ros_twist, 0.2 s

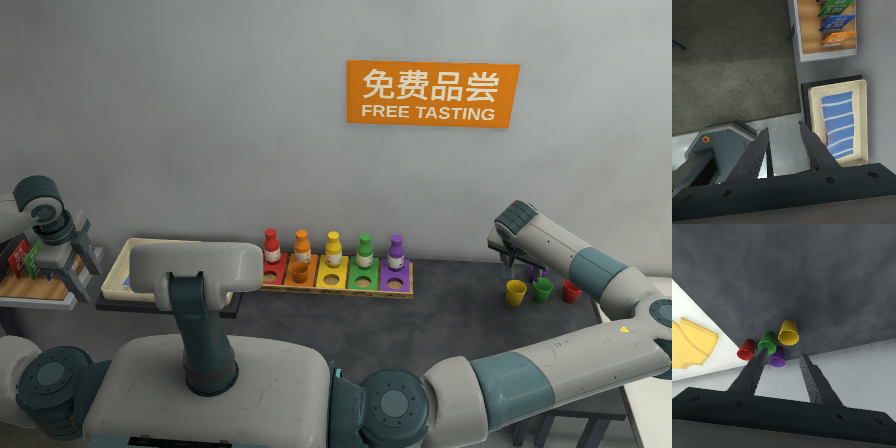R 618 -543 121, 43 -26 -87, 52 85 0, 59. L 437 399 189, 18 0 -98, 98 -1 18, 59. Base. Camera -409 -211 1076, 77 7 -63, 8 -100 -1

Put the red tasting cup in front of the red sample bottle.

right_twist: {linear: {x: 0.005, y: -0.200, z: -0.004}, angular: {x: 0.03, y: 0.00, z: -0.23}}
right_gripper: {position: 0.059}
left_twist: {linear: {x: 0.000, y: 0.000, z: 0.000}, angular: {x: 0.00, y: 0.00, z: 0.00}}
left_gripper: {position: 0.059}
cmd_vel: {linear: {x: 0.000, y: 0.000}, angular: {z: 0.00}}
